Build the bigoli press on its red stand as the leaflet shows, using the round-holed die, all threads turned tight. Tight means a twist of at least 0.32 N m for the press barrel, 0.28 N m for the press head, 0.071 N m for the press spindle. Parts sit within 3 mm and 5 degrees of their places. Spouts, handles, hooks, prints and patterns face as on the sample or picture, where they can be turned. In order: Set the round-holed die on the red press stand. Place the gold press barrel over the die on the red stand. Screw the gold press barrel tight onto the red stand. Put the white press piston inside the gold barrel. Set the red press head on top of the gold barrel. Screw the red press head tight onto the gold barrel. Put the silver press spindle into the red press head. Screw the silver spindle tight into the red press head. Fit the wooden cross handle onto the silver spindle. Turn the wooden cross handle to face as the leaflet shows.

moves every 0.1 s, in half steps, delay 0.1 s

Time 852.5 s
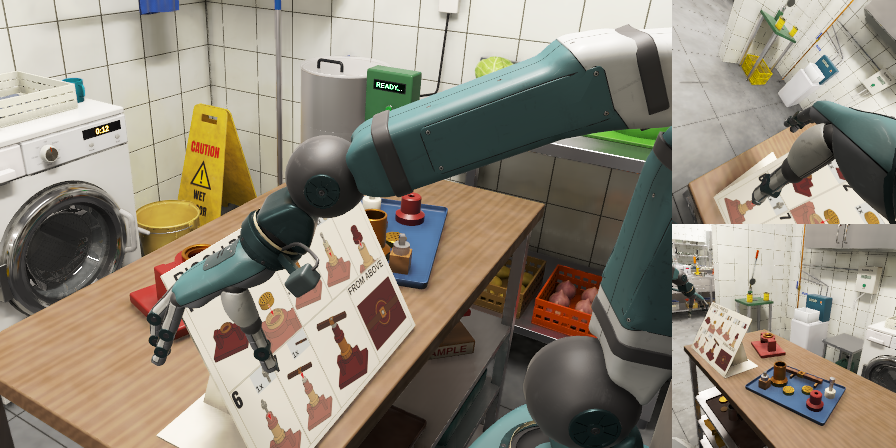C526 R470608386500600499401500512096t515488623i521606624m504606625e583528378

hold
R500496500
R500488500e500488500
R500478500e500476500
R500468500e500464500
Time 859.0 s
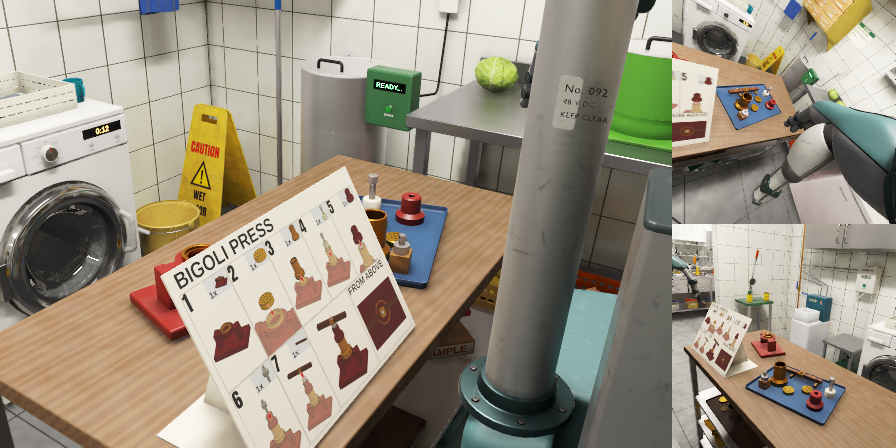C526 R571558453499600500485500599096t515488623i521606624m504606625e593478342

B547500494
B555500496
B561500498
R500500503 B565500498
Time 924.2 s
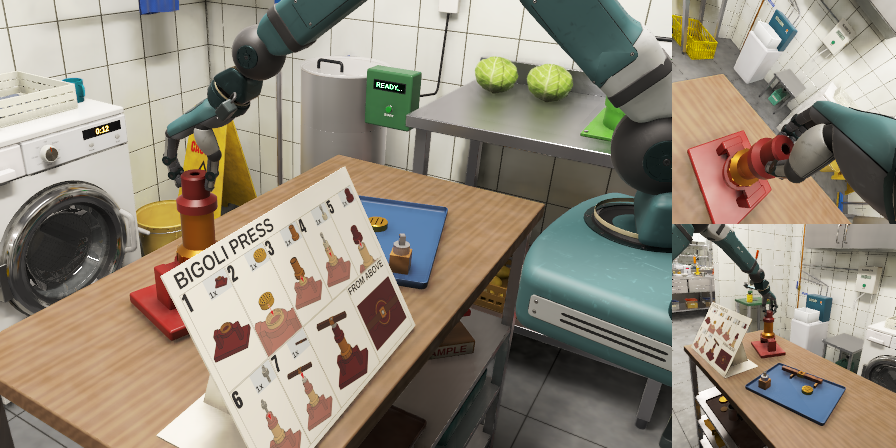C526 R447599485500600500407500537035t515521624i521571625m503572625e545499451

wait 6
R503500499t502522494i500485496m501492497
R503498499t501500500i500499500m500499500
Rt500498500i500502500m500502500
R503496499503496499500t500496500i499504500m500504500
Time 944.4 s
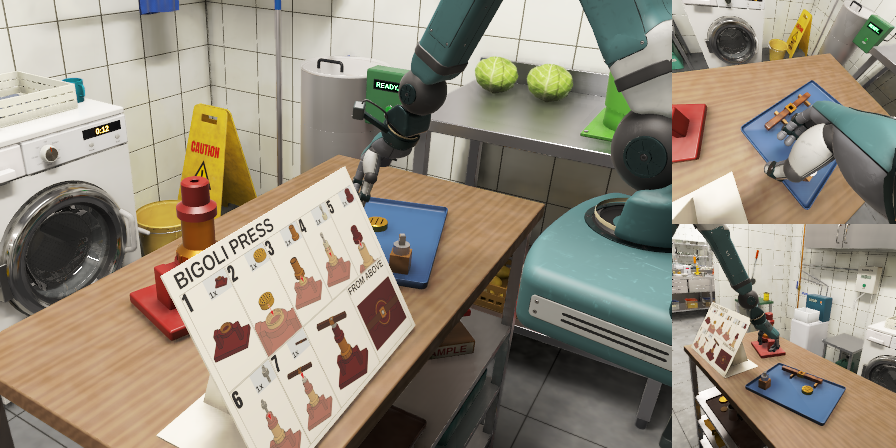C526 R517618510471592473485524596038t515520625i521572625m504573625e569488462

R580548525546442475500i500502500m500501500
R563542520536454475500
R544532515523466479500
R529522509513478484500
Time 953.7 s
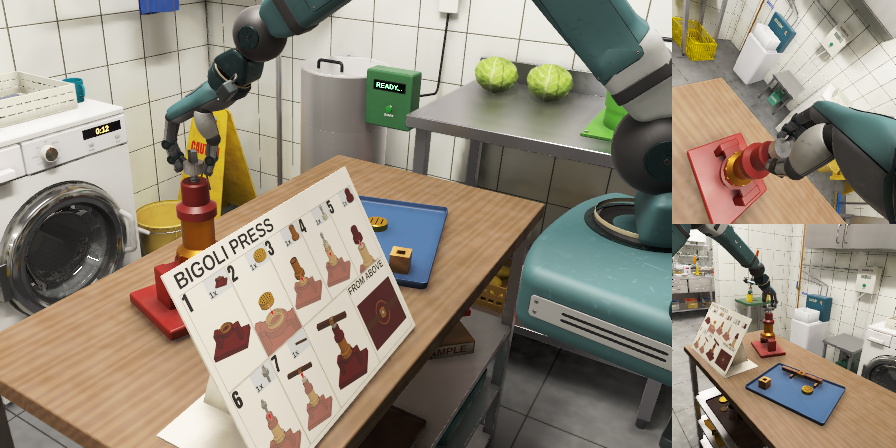C526 R447592485500600500407500536036t516522625i521574626m504573625e548497450

Ri500499500
hold
Rm500499500
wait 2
R500502500
R498502499501496498500
R496500499508482486500
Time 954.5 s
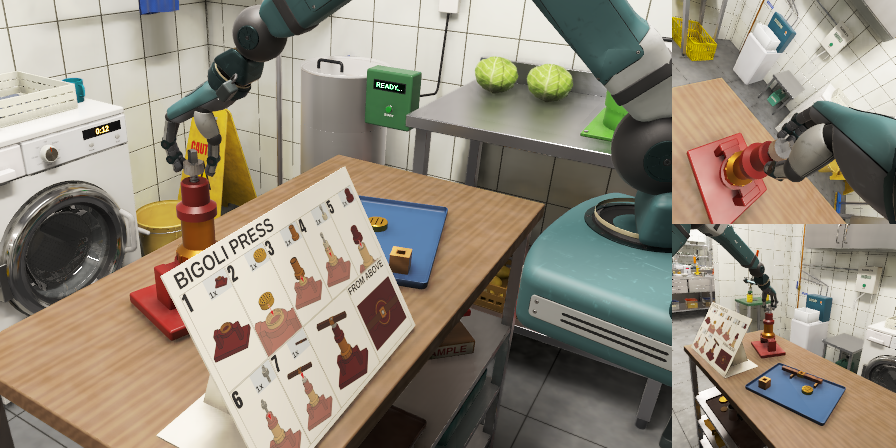C526 R447592485500600500407500536040t515520625i521574626m504574625e548497450

R493496497512464470500
R488496497508452452500
R484496498503444437500
R486496499500442440500
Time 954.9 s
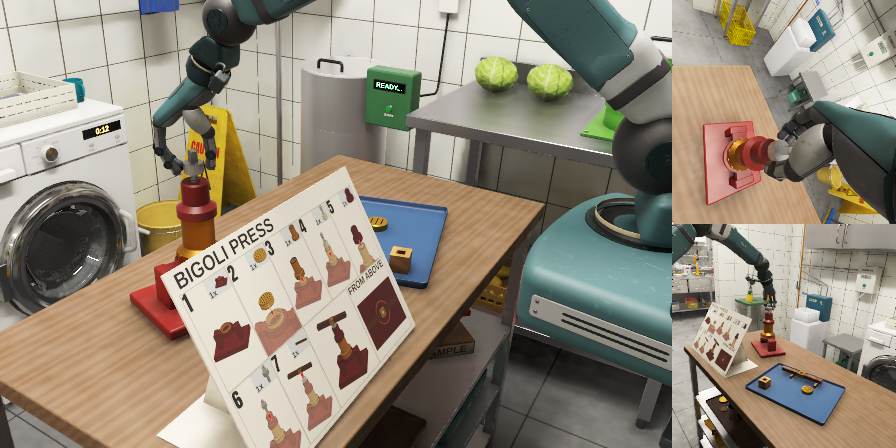C526 R446591485525596510404524510039t515520625i521574626m504574625e542502451

R491496496498440450500
R496492494496438460500
R501492492499428474500
R504494491503420488500
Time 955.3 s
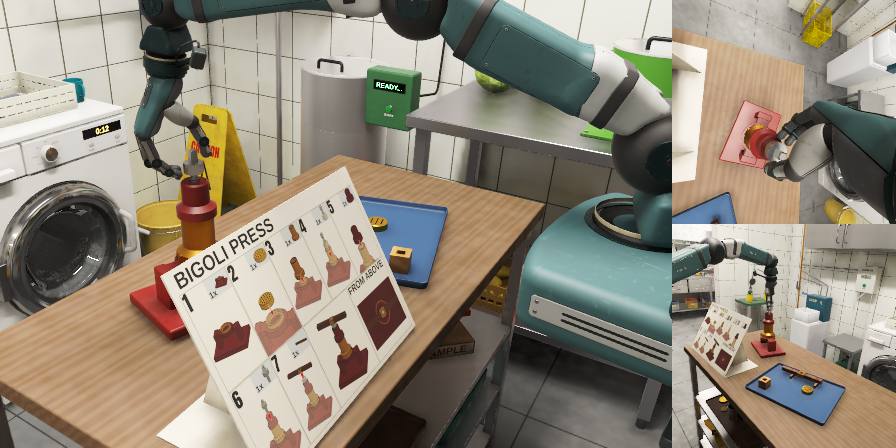C526 R445590485548583527422555469039t515520625i521574626m504574625e527524455

R506494491503430497500
R506496496503450499500t500506500i500494500m500495500
R503500499501476498500
R500502500t500506500i500494500m500495500
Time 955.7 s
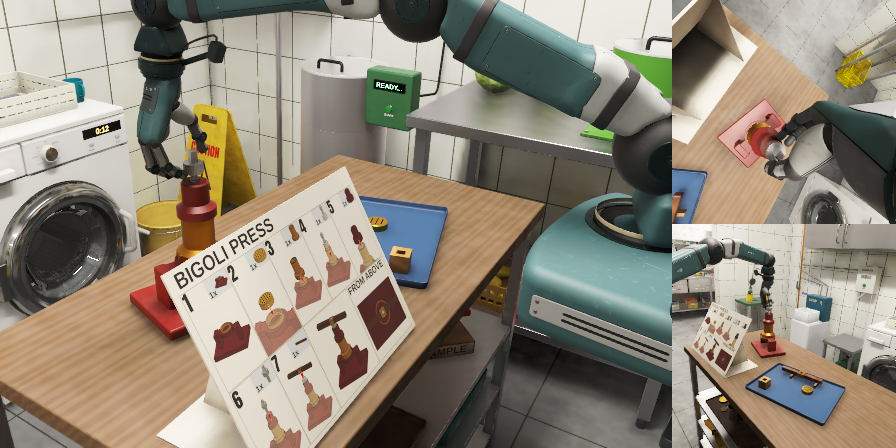C526 R446589484534581547445558440034t516522625i521571626m504571625e526525453

R500502500500500500500t500505500i500494500m500495500
Rt499502500i500499500m500495500
Rt499500500m500495500
R501500503500502500500t500505499i500495499m500499500
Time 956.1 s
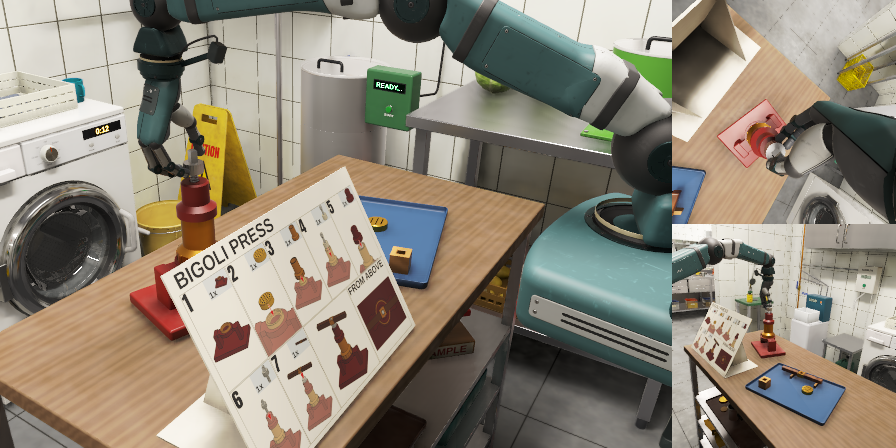C526 R446589484534581548445558440027t515525625i521568626m504566626e526525453

R499500504500516500500t501512497i499491498m501497498
R498498506497534501500t501519495i499487497m501495498
R498498506497546501500t501521494i499485496m501492497
R497498507497548501500m500492497
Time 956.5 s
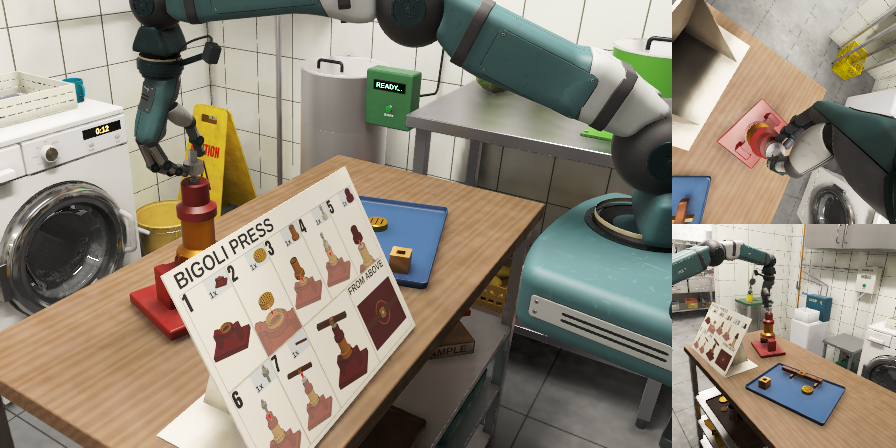C526 R445589484541582541436557449024t516528624i521566626m504567626e525526453

R498498506497540501500
R499498504499526502500
R502498501500490500500
R504498495503452497500
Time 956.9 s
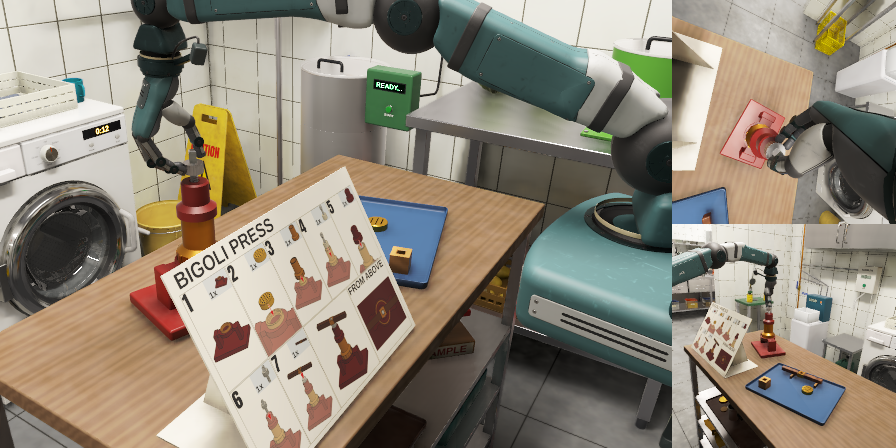C526 R445589485548583529425556465023t515528624i521566626m504566625e525528455

R507500492504424495500
R512500492504412495500
R513498494504406495500
R514500497502406494500
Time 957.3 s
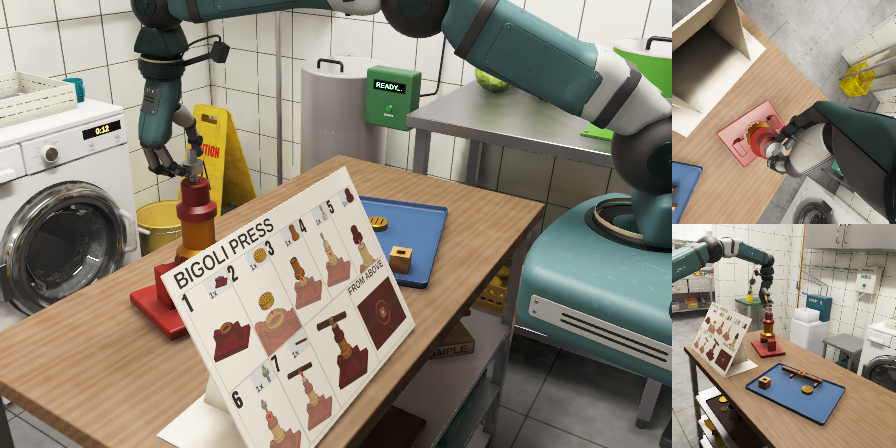C526 R446589483526581553455559433022t515529624i521566626m503566625e526523452

R516500502502406494500
R517500505502406494500
R516500508502404494500
R515500512502406494500
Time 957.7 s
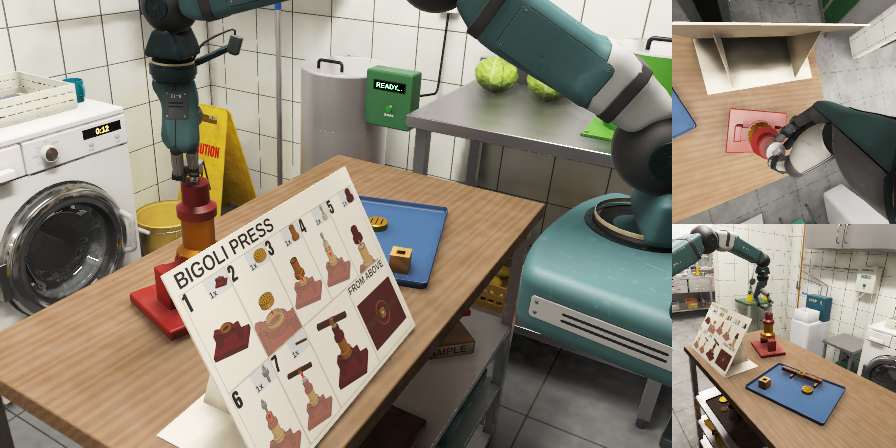C526 R447589483488579560510561422022t515529624i521566626m503566625e530515450

R512500513501408496500
R509500514501412498500
R507500516501428498500
R503500514500450500500
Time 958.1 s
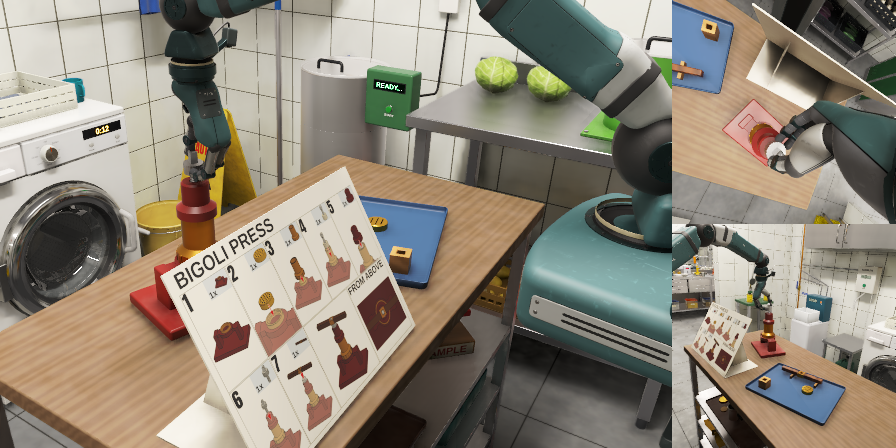C526 R448589484456579542557561445022t515529624i521566626m503567625e535510450

R500500511500474500500
hold
R496500505
Rt501516495i499484495
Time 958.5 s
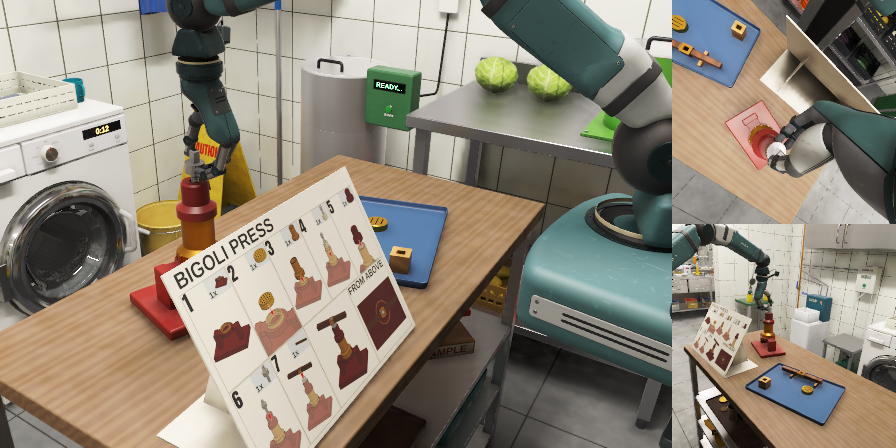C526 R449589484451580534567560455022t515530624i521566626m503567625e536508450

hold
hold
R496498505t500508498i499492498m501496499
Rt499500500i499500500m500499500
Rt500498500i500502500m500502500
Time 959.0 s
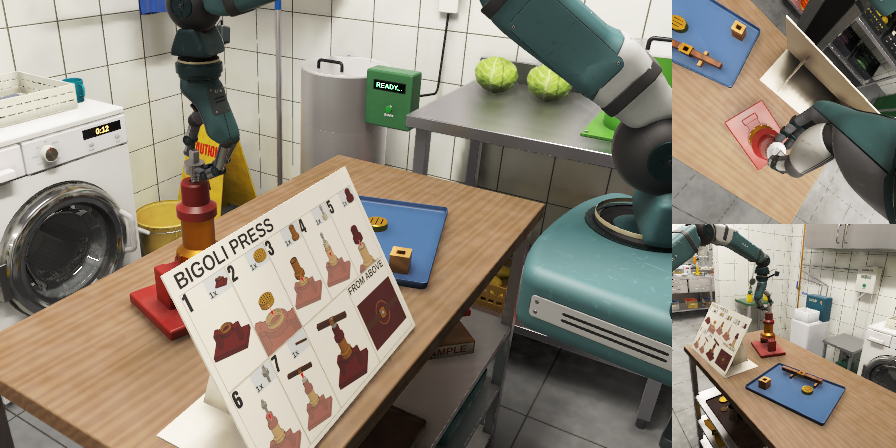C526 R449589484451580534567560455023t515529624i522567626m503567625e536509450

Rt500496500i500504500m500504500
Rt500492500i500508499m500509500
Rt500492500m501507500
Rt500495500i500503499m501502500
